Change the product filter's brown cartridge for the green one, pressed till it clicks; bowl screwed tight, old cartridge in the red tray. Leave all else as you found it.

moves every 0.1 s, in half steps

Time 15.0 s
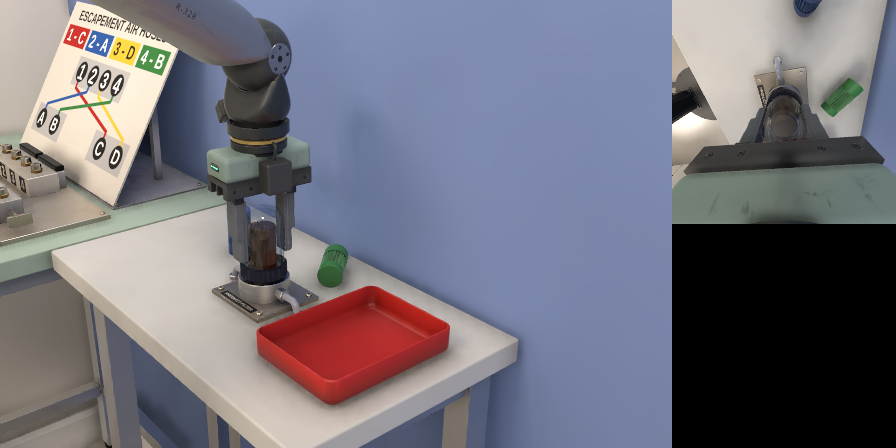C523 R474598458500600500576500565048e421502394

R500498498500396500500
R500498500500396500500
R500498500500396500500
R502498500500398500500
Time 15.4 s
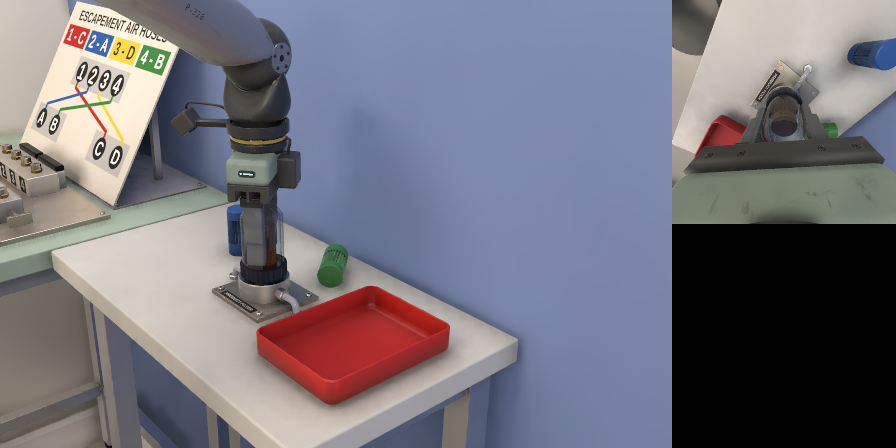C523 R474598458500600500505500600048e426503391

R502498500500398500500
R500498500500398500500e525504479
R500498500500398500500
R500498500500396500500
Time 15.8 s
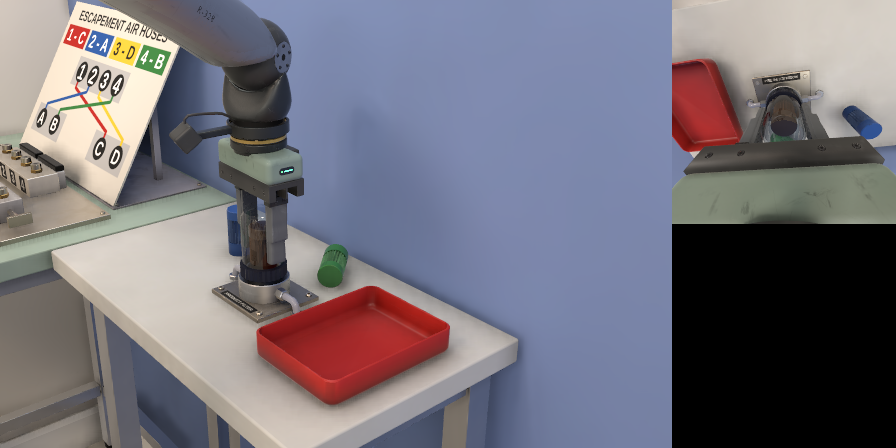C523 R474598458500600500433500574048e431503387

R500496500500396500500
R500496500500396500500
R500496500500398500500
R500496500500398500500
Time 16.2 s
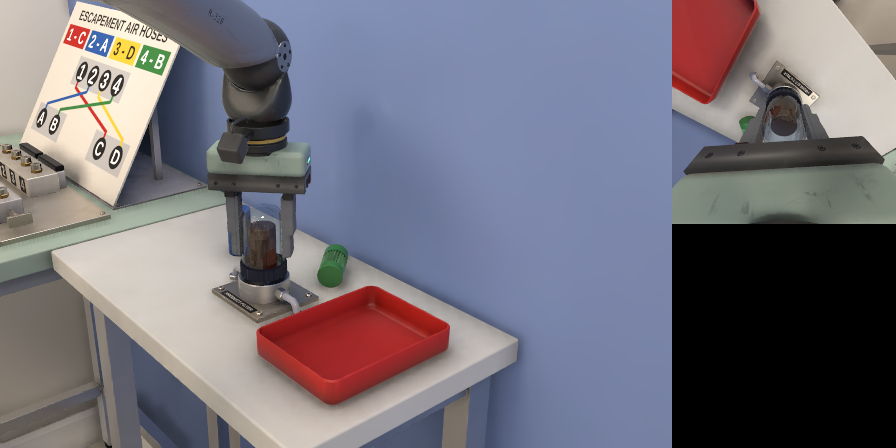C523 R474598458500600500400500503048e435505383

R500496500500396500500
R500496500500396500500
R500496500500396500500e527514481
R500496500500398500500
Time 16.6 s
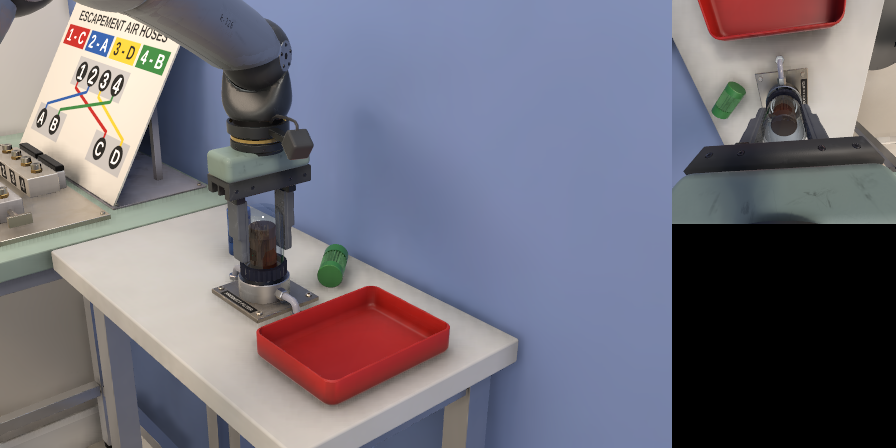C523 R474598458500600500428500430048e441507380

R500496500500398500500
R500496500500396500500
R500496500500396500500
R500496500500398500500
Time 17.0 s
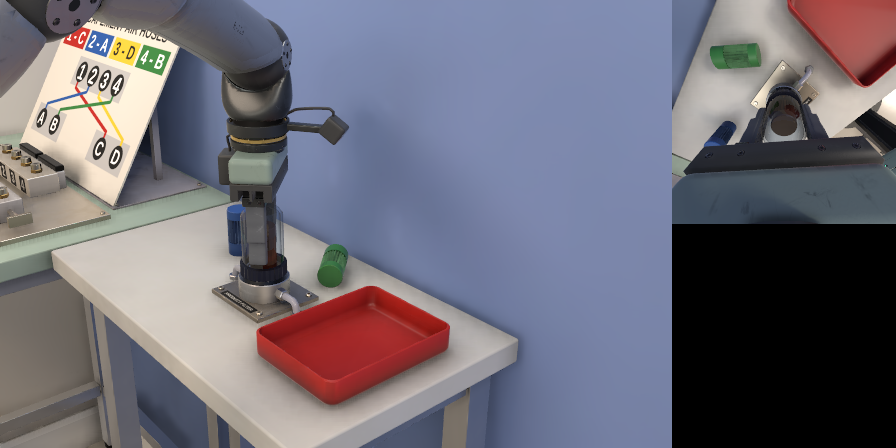C523 R474598458500600500500500400048e446511376

R500496500500398500500
R500494500500398500500e529524483
R500494500500396500500
R500494500500402500500
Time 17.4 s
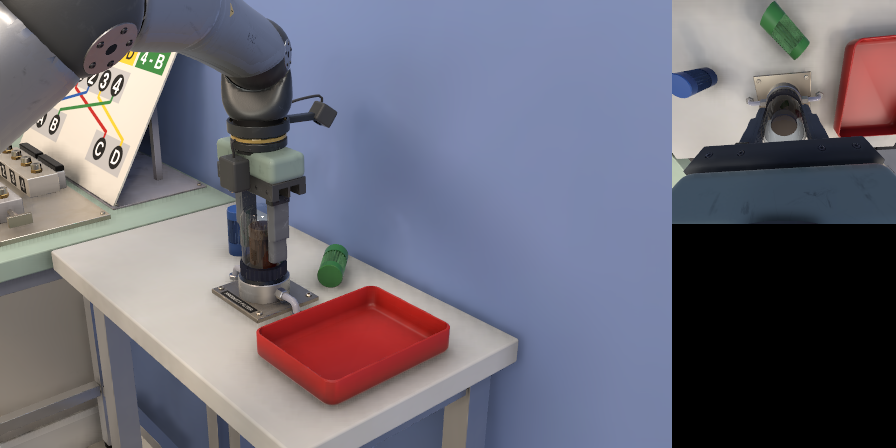C523 R474598458500600500564500423048e453516373

R500494500500438500500
R500494498500476500500
hold
hold
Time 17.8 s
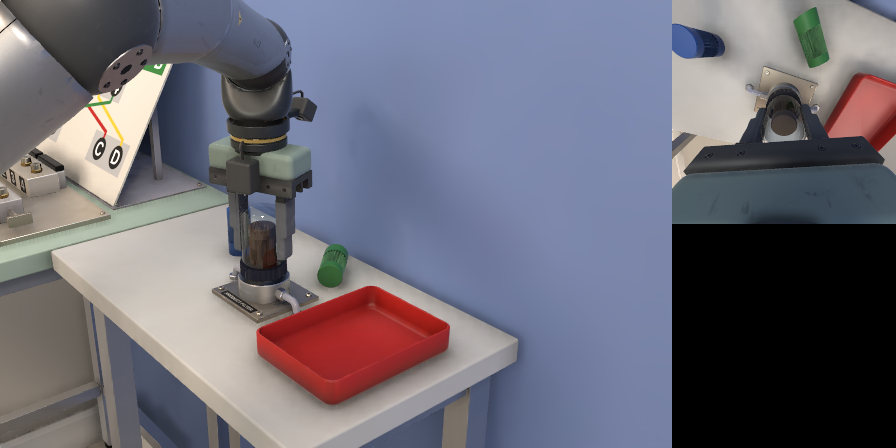C523 R474598458500600500588500453048e455518372

R500500500500500500500
hold
hold
hold
R500500498500500500511
